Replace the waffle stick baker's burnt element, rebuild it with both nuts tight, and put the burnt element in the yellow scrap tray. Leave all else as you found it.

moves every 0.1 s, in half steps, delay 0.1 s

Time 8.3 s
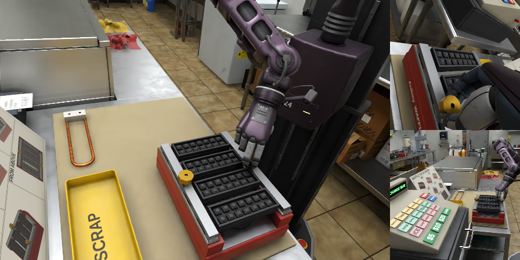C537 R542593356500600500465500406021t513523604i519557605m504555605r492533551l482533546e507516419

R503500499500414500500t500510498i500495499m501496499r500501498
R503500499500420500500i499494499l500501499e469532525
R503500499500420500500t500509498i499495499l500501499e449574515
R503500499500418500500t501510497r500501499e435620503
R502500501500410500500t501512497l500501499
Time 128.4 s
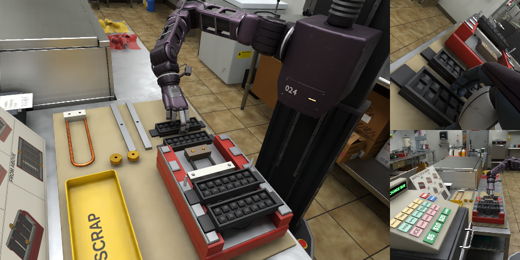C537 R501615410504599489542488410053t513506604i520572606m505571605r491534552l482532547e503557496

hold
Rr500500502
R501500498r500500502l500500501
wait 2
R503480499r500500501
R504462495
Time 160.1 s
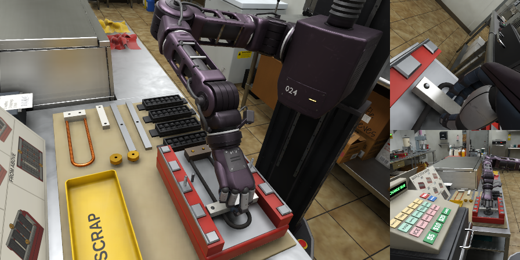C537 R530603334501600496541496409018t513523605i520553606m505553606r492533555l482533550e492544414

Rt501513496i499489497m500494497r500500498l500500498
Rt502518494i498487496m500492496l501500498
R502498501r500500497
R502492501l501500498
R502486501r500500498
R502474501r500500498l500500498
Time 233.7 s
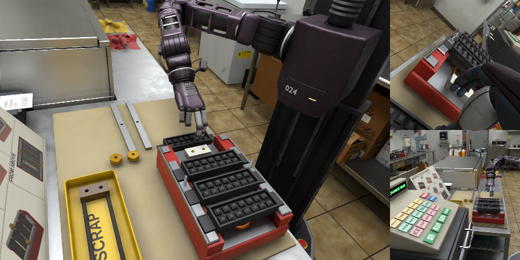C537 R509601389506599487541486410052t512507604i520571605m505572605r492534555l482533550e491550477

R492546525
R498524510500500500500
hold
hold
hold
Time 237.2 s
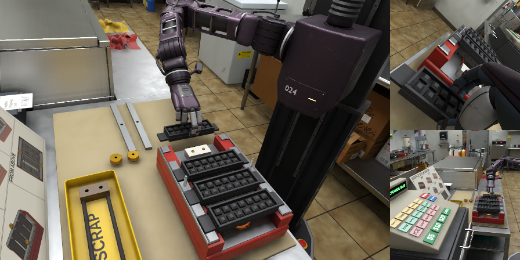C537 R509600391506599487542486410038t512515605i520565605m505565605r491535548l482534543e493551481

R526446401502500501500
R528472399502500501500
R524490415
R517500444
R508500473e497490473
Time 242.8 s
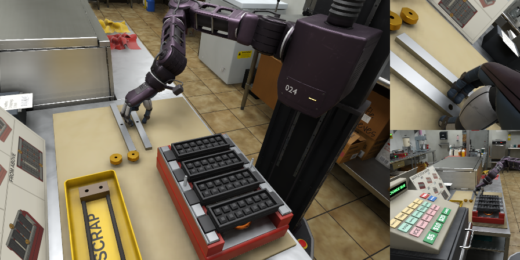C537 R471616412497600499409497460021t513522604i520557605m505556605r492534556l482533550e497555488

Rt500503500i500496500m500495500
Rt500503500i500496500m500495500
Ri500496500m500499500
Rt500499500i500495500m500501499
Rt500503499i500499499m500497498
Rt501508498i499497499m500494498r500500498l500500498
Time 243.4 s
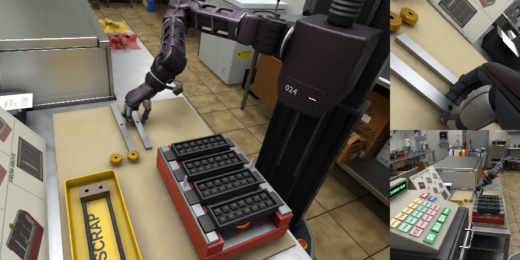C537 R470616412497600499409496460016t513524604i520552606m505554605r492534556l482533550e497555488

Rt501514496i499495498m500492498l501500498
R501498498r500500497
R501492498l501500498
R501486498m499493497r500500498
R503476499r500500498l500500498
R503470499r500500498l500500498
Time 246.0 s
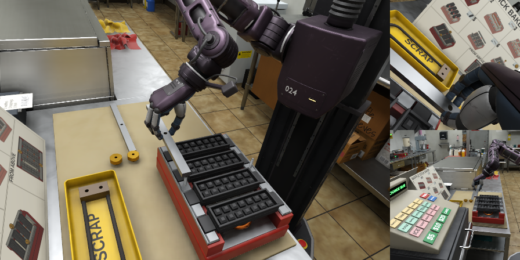C537 R495586361496600500409497458014t513526604i520552605m505552605r492534548l482534544e495518433

R553496402e547492400
R547502413e537508416
R537510433
R522510459499498502500
hold
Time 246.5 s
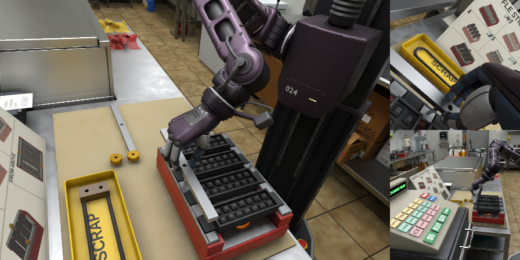C537 R506587339496600501410497457014t513526604i520552605m505552605r492534548l482534544e506517407

R505500498
hold
hold
R501506503500502500500
R503512503
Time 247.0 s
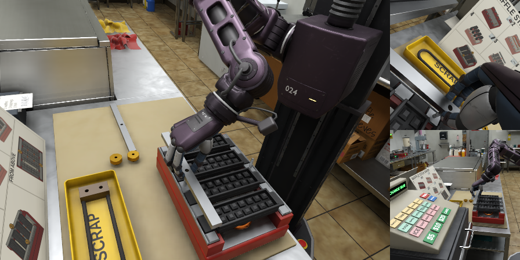C537 R506588339496600501410496457014t513526604i520552605m505552605r492534548l482534544e506517407

R503516503500502500500
R504514501
hold
R502502501
hold
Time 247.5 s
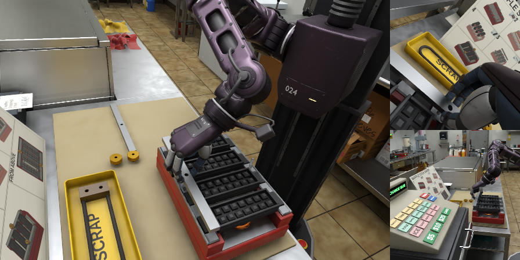C537 R506591339496600501410497457014t513526604i520552605m505552605r492534548l482534544e506519406

hold
R503508499
R503518499
R502524501
R502520501t500509498i499496499m500494498r500501499l500501499
R504514501t500503499i500499499m500498499r500501500l500501500
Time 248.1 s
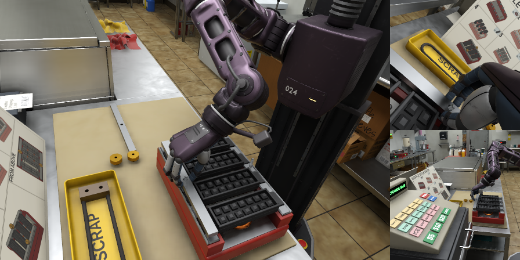C537 R506595339496600501410497457014t513526604i520552605m505552605r492534548l482534544e505521405

Rt500499500i500501500m500501500r500499500l500500501
Rt500497500i500503500m500503500r500499500l500499501
Rt500495500i500505500m500505500l500499500
R503500499t500494500i500506500m500508500r500500503l501499502
Rt500497500m500506500l501499503
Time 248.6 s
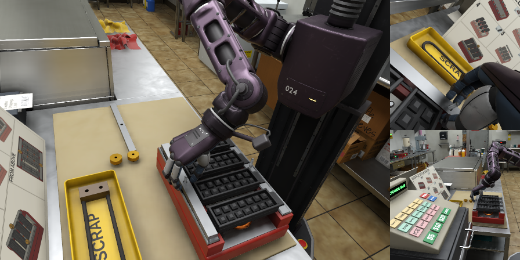C537 R506596339496600501410497457024t513521604i520557605m505557605r492534548l482534544e505522404

Rm500503500r499501505
R502488501r500500504
R502468501r500500504l500500501
R494456515l500500501e501470524
R479464537l500500501
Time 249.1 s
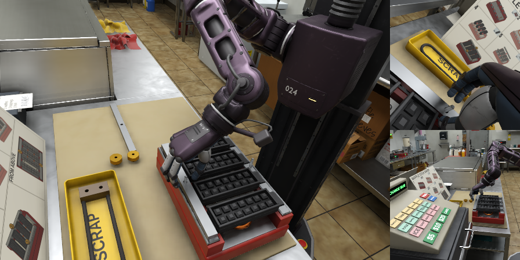C537 R506592339496600501410496457028t513519604i520560605m505560605r492534554l482533547e505520405

R459480561r500500501l500500501
R443494581l500500501
R437506591l500500501e459498596
R435512597500500500500l500500502
R437518596498500499500
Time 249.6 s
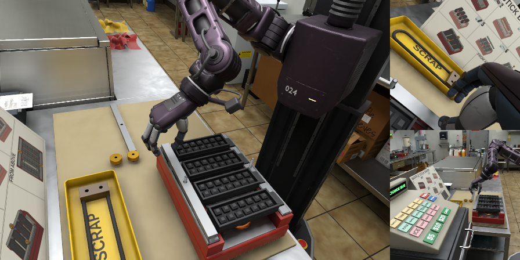C537 R492590360496600500410496457028t513519604i520560605m505560605r492534555l482533549e496517428

R437522596
R438524594e466554616
R436524593e471572624
R436528593500500500500e483580628
R438532594e496588621
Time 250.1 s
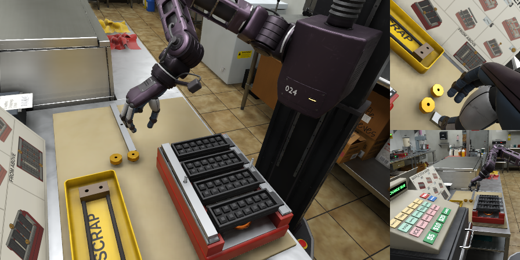C537 R477596381497600499410497457028t513519604i520560605m505560605r492534555l482533550e490527452

R439534590500500500500e508590617
R439538590e521580607
R445540582e525566585
R459540561
R474530539499500502500
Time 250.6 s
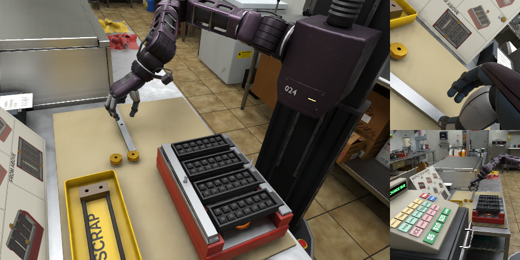C537 R462605404497600499410497457028t513519604i520560605m505560605r492534555l482533550e492547479

R490516515
hold
hold
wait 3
R501512496
R501524496
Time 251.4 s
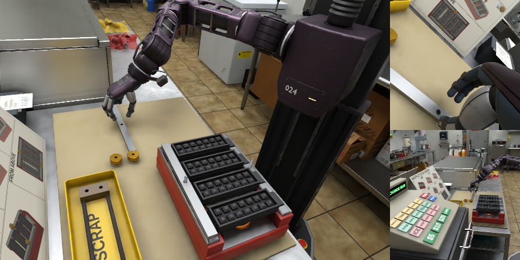C537 R460608407496600498410496457028t513519604i520560605m505560605r492534555l482533550e494551483

R501528498
R503524499
R503520499
R503516499
hold
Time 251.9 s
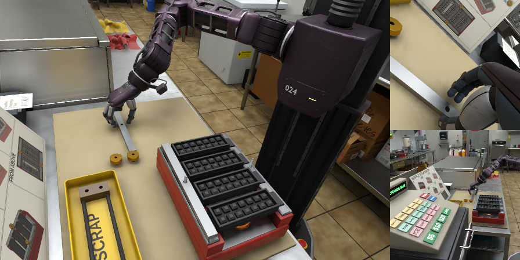C537 R460615407497600498410496457028t513519604i520560605m505560605r492534555l482533550e493552482

hold
hold
Rt500504500i500496500m500495500
hold
Rt500504500i500496500m500495500
Rt500504500i500496500m500495500
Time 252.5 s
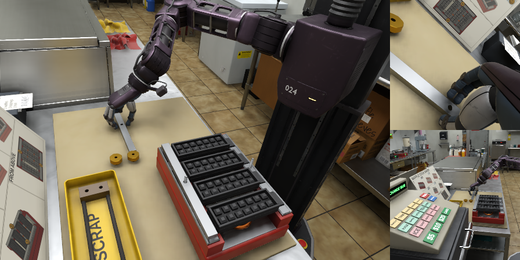C537 R460616407496600498410496457021t513523604i520556605m505556605r492534555l482533550e493552482

Ri500496500m500495500
Rt500503500i500496500m500495500
Rt500499500i500495500m500500499
Rt500503499i500499500m500498499
Rt500509498i499497499m500495498r500500498l501500498
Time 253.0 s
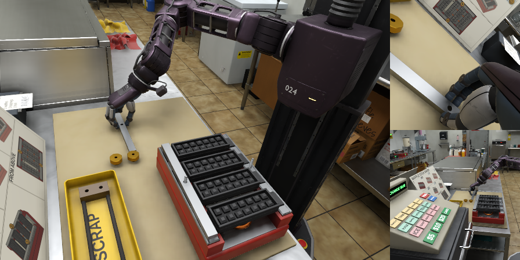C537 R460615407496600498410496457016t513524605i520552606m505553605r492534555l482533550e493552482

Rt501515496i499496498m500493498
R503498499i499495498m500493497r500500497
R501492498t501514496i499494498m499492497l501500498
R501482498r500500498
R502470501r500500498l500500498
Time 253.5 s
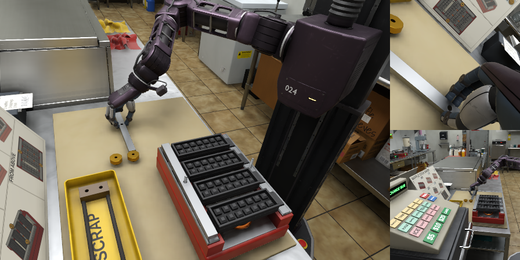C537 R460615407497600498410496457013t513526604i520552605m505552605r492534553l483533548e493552482

R502472501r500500498l500500498
R503484499
R501494498m500493497r500500498l500500498
hold
hold
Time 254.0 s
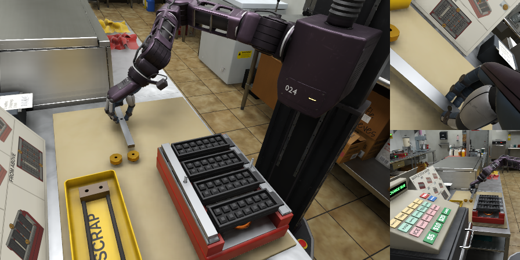C537 R460611407496600498410496457013t513526604i520552605m505552606r492534549l482533545e494551483

R516476491500486500500r499501498l500501499
R531456482500468500500
R547450473500450500500
R558456467500438500500
R564462462500432500500
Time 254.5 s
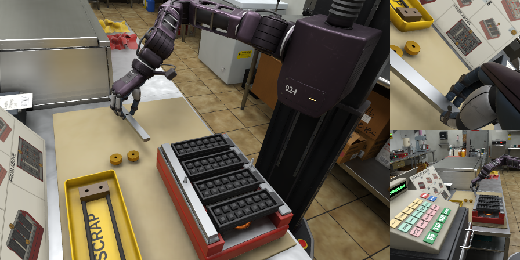C537 R468602402497600498427496432013t513526604i520552605m505552606r491535548l482534544e496551486

R565468461500430500500
R565472459500430500500
R565474459500430500500
R565476461500430500500
R565478459500428500500e485478466
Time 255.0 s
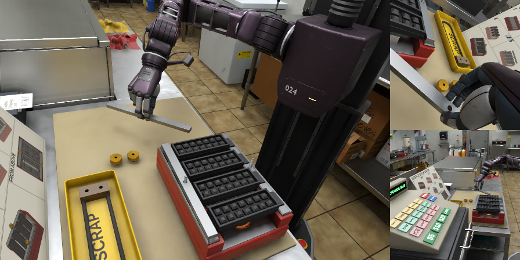C537 R482596393498600497473496404013t513526604i520552605m505552606r491535548l482534544e495549484

R563480460499430497500e484476459
R563480460501432498500
R565482459500430500500
R566484461500430500500
R565486461498432499500
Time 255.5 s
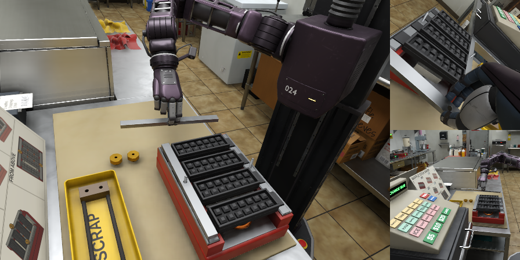C537 R499591382500600496538497408013t513526604i520552605m505552606r491535548l482534544e489543470

R565486461499430497500
R565486461500430500500e486490415
R565486461500430500500e490490410
R566486461500430500500e494492403
R565488461500430500500e500498401
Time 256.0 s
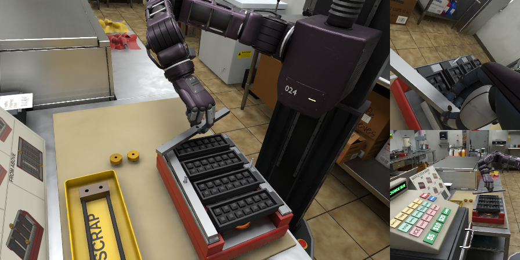C537 R513588373503600497581496441013t513526604i520552605m505552606r491535548l482534544e486541454

R565490461498432499500e507498400
R565492461498432499500e514498398
R566492461500430500500
R565492461500432500500e531492392
R564496462500432500500e543478394
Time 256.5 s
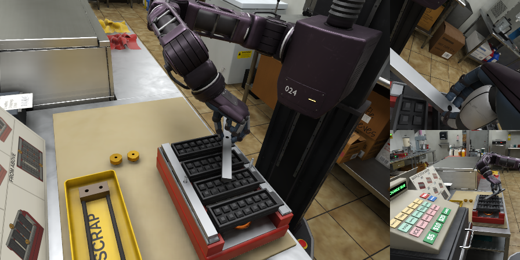C537 R529586363504600499600496499013t513526604i520552605m505552606r491535548l482534544e488541427

R563500464500436500500e558452400
R552508471500446500500e560448416
R538510478497460501500e556448438
R521508489497478501500e535470466
Re514488486
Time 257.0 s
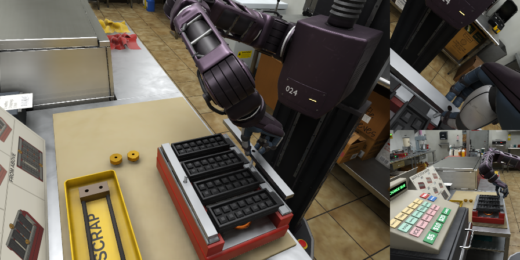C537 R542587355505600501589496545013t513526604i520552605m505552606r491535548l482534544e502530403

R502498501500500500500
hold
hold
R502508501499502502500
R501516503497504503500
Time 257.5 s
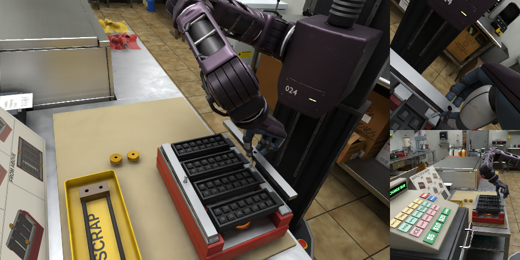C537 R542588355504600501590496544013t513526604i520552605m505552606r491535548l482534544e502530403

R503518503497504503500
R504514501
R502510501
hold
hold
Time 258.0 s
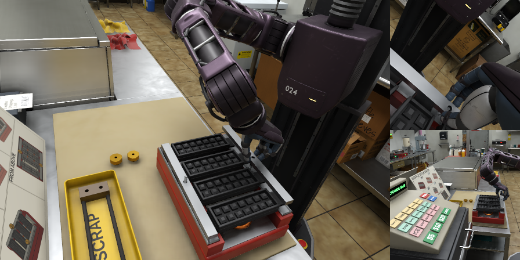C537 R541591355503600499590497543013t513526604i520552605m505552606r491535548l482534544e501531403

hold
R504508500
R504518500499500502500e501504498
R504522500t500514495r500501499l500501499e501504496
R502520501t500510497i500495499m500495498e501504496
R502514501t500504499i500498499m500498499r500501500l501500500
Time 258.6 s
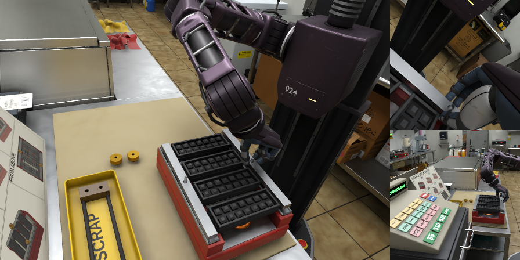C537 R542594355503600499590498543013t513526604i520552605m505552606r491535548l482534543e501532403

Rt500499500i500501500m500501500r500499501l500499501
Rt500497500i500504500m500503500
Rt500495500i500505500m500505500
Rt500494500i500507500m500508500r500499502l501499502
Ri500504500m500506500r500500505l501499504
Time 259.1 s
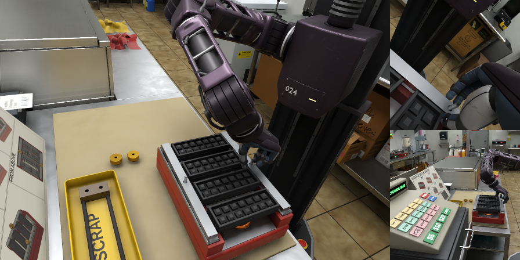C537 R541596355503600499590498543022t513522604i520556605m505556606r491534548l482534544e501533402

Rt500498500m500503500r500500505
R504488501r500500503
R502468501r500500502l500500501
R490456503500508500500t500495500i500505500m500505500r500500502l500500501
R467456507500520500500l500500502
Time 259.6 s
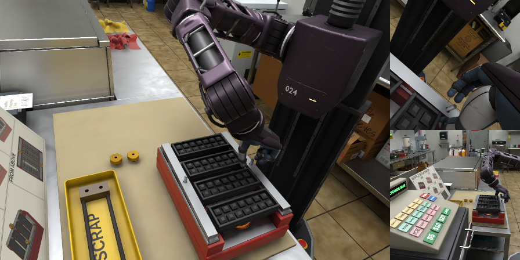C537 R541594356502600499590498543029t513519604i520559605m505560606r492534553l482533548e501532403

R437468512500536500500t500496500e472482556
R412480517500550500500r500500501e466484571
R398492519502558501500
R394498519501560503500
R392504518501562503500e464522576
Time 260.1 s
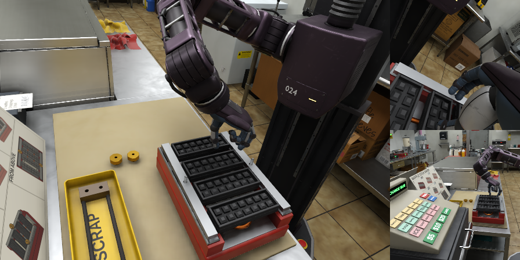C537 R522587359502600499600498506038t512514604i520564605m505565606r492534555l482533550e493528421

R391508520501562503500
R393514521502560501500
R392514518502560501500e481528559
R395516517501560503500e484530552
R396518520501560503500e486534548
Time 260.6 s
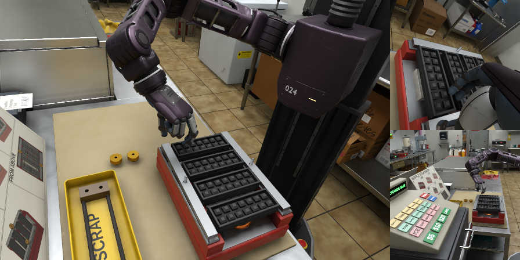C537 R494589365501600499589499454038t512514604i520564605m505565606r492534555l482533550e487536437

R396520520502560501500
R396524520502560501500
R408526516499552502500e493528523
R429528511499540502500e494530515
R458522508499526502500e495520507
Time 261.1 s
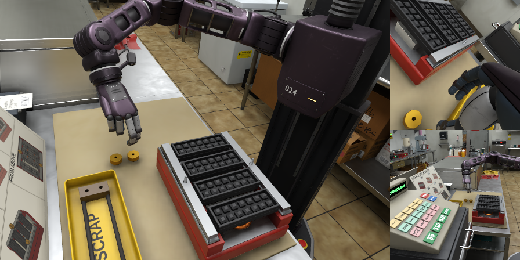C537 R470595369501600500559500419038t512514604i520564605m505565606r492534555l482533550e485541444

R482510502
hold
hold
hold
hold
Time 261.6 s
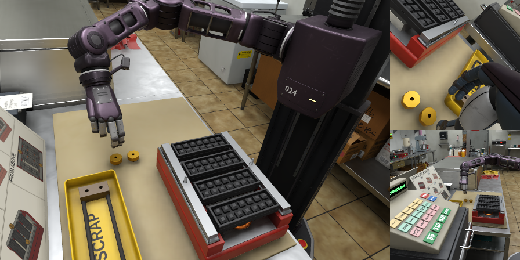C537 R464598370500600500549500413038t512514604i520564605m505565606r492534555l482533550e485544444

hold
hold
R504498500
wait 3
R504504501
R504516501e500518500
R503532499e501534498
R503544499e501546498
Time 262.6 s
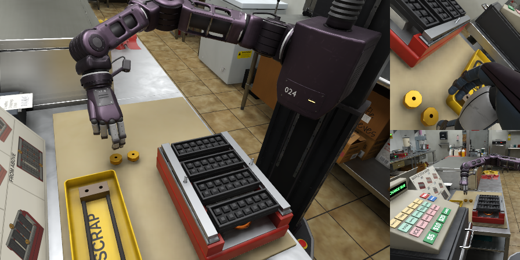C537 R465600371500600500549500413038t512514604i520564605m505565606r492534555l482533550e485545445

R503542499e500546500
R502530501e498534499
hold
hold
hold
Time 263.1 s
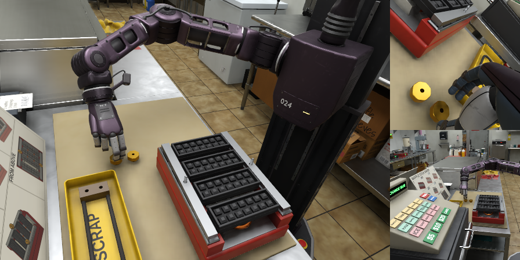C537 R464608370500600500549500413038t512514604i520564605m505565606r492534555l482533550e485554445

hold
R503502499
R504516500
R504530500502500501500
R504532500
R503526499
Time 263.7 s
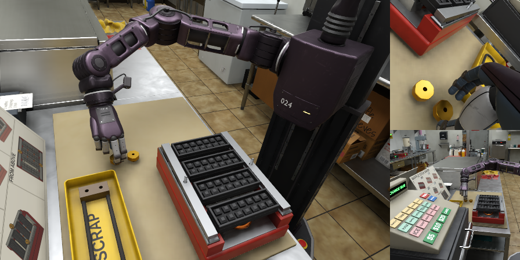C537 R465611370500600500549500413038t512514604i520564605m505565606r492534555l482533550e485555444

R502516501
R502506501
hold
Rt500506500i500495500m500494500
hold
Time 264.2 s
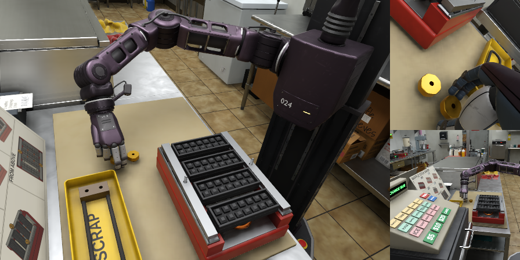C537 R465615370500600500549500413038t512514604i520564605m505565606r492534555l482533550e485557444

Ri500495500m500494500
Rt500505500i500495500m500494500
Rt500504500i500495500m500494500
Rt500499500i500495500m500499499
Rt500503499i500499500m500497499
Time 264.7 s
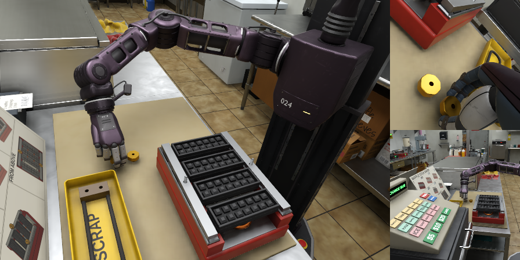C537 R465615370500600500549500413024t512520605i520557605m505557606r492534555l482533550e485557444

Rt501510498i499497499m500495498r500500499l500500499
Rt502516496i499496498m500494498r500500497l501500498
Rt501512497m500495498
Rt501512497i499495499m500494498l501501498
R503492499i499494499r500500498l501500498
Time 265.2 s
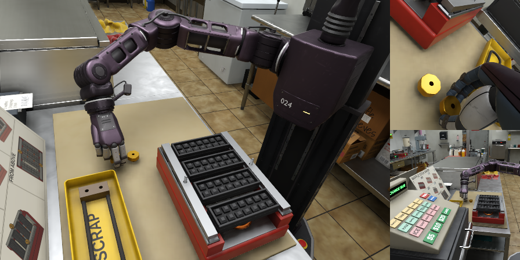C537 R465615370500600501549501413023t513522604i520557605m505557605r492534553l483533548e485557444

R503484499r500500498
R503474499m500493498r500500498l500500498
R504470501t501512497r500500498l500500498
R504478501t501513497i499493499r500500498
Rt501515496i499493498m500492497r500500498l500501498
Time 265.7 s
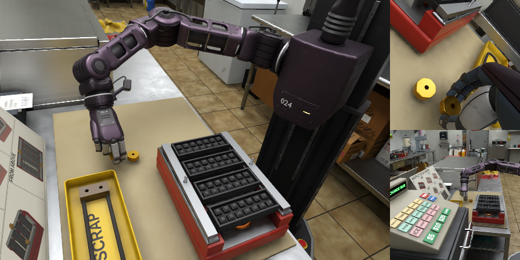C537 R465611370500600500549501413022t513522604i520557605m505556606r492534551l482533545e485555444

Ri499492498r500501498
hold
Rl500501499
R507484498
R514458497r500501499
